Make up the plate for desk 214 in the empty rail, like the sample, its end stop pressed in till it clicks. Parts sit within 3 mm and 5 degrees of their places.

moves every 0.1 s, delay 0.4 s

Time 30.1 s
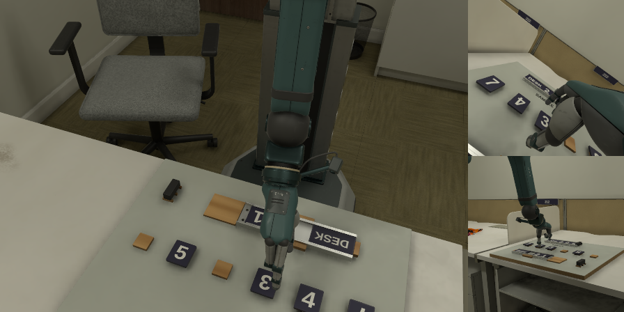C545 R523653338511597480465485407049t515503625i515590626m506543574e530527414

R505501494502500499500
hold
hold
hold
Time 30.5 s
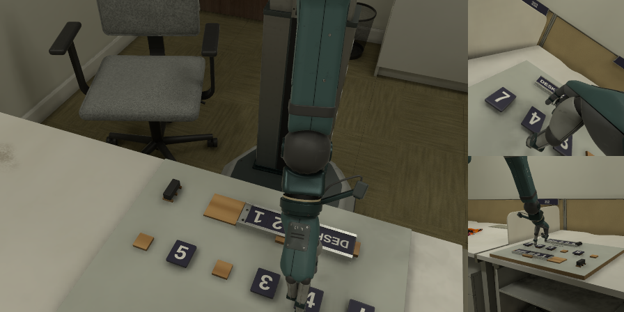C545 R530655330518598493464500407049t515503625i515590626m506543574e534533414

R500506500t500504500i500497500
R500512500
R500513501t500504500i500497500
R500511501t500504500i500497500
R500507500i500497500
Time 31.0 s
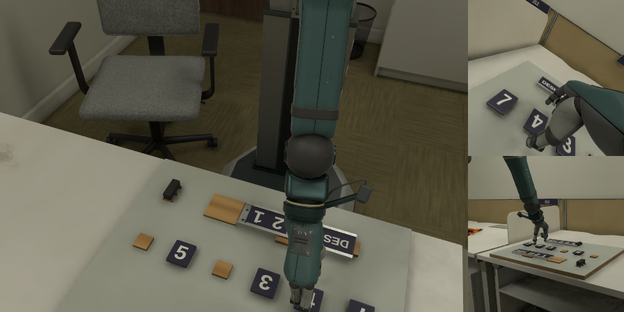C545 R530655330518598493464500407048t515503625i515590626m506543574e534534414

Rt500501500i500500499
Rt500505500i500496500m500500499
Rt500501500i500499500m500500501
Rt500503500i500495500m500500501
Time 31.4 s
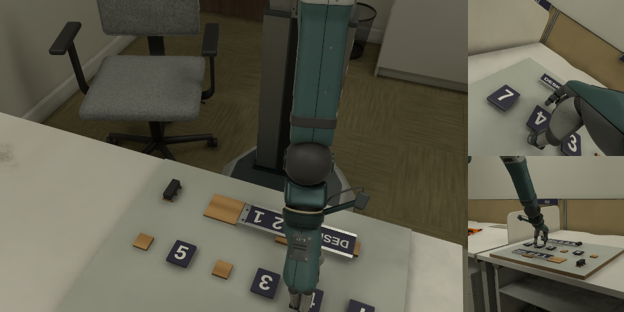C545 R531660330518598493464500407041t515509625i515586626m506543574e534539415

Rt500510500i500488500
R500500500500501499500
R500500500500500500500t500510500i500493500
Rt500500499i500498499
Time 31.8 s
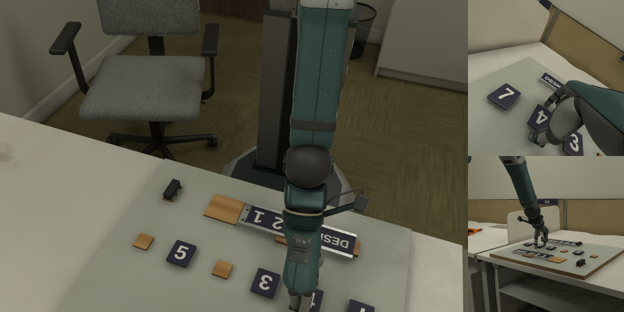C545 R531660330518598493464500407037t515511625i515584626m506543574e534540415

Rt500503499i500494499m500500497
R499500500500501499500t501504499i501493499
R499500501499504497500t501507499i501493499m500500497
R499500501497508494500i501493499m500500497
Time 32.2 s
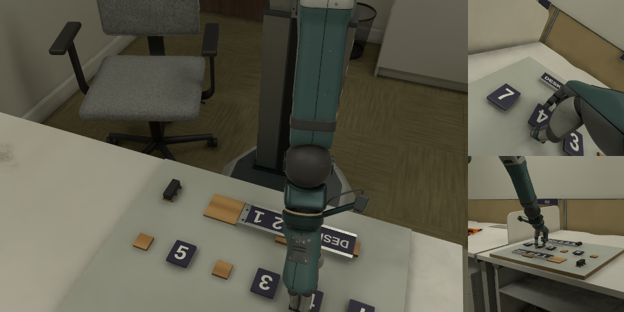C545 R531660330518598493464500407027t515517625i515576626m506543575e534540415

R498500502494514489500t500507499m500500497
R497501503491519485500m500500497
R497502504487522482500m500500497
R498502505484522481500
